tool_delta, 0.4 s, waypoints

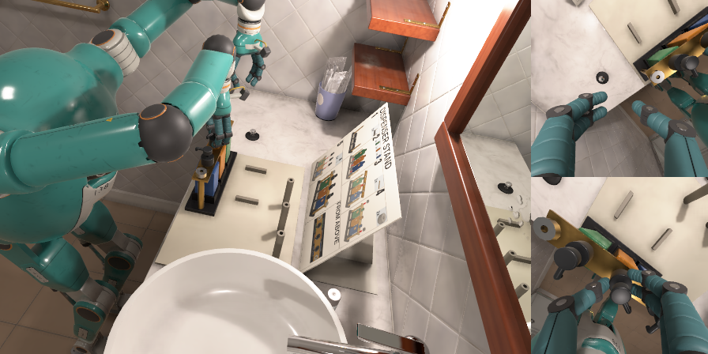R -55 612 795, 0 100 0, 50 0 -86, 22, tips 0 -20 145, 12 18 146, -12 19 146. L 6 546 983, 1 100 -1, -77 0 -64, 34, tips 0 26 145, 12 -25 147, -12 -25 146. Base. Camera 773, 8 68 73, 99 -12 0

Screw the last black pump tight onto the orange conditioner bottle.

R501501500500500602485t500519492i500484494m500484494 L500500500500500500499t500500500i500500500m500500500 B500500500
